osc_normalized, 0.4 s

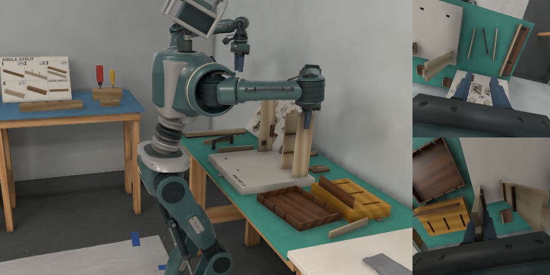R 472 -156 252, 0 0 -100, 2 100 0, 9. L 399 330 394, 0 0 -100, 0 100 0, 36. Base. Camera -489 -1543 744, 35 88 -32, 93 -35 3

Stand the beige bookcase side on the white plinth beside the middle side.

[0.001, 0.001, -0.020, 0.000, 0.000, 0.000, 1.00, 0.000, 0.000, 0.000, 0.000, 0.000, 0.000, 0.34, 0.000, 0.000, 0.000]
